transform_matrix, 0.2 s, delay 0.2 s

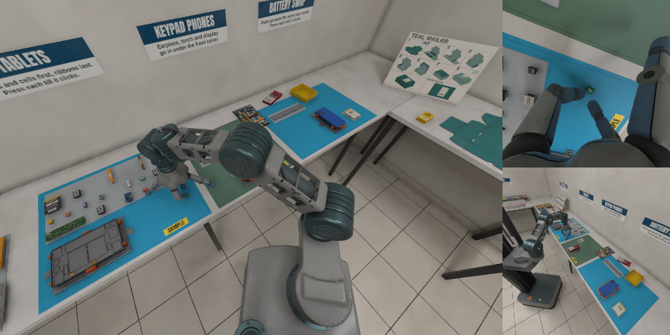R 347 477 41, 0 0 -100, -97 -26 0, 14, tips 0 -17 158, 124 0 138, 0 16 158, -124 0 138. Base. Camera 13 171 693, 59 6 -81, 11 -99 0
matrix: 0.257 -0.967 -0.004 0.347 -0.967 -0.257 0.002 0.477 -0.003 0.003 -1.000 0.041; gripper: 0.014; thumb: 0.000 -0.017 0.158; index: 0.124 0.000 0.138; middle: 0.000 0.016 0.158; ring: -0.124 0.000 0.138
base: 0.000 0.000 0.000

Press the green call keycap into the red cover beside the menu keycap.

matrix: 0.255 -0.967 -0.003 0.347 -0.967 -0.255 0.003 0.469 -0.003 0.003 -1.000 0.028; middle: 0.000 0.017 0.158
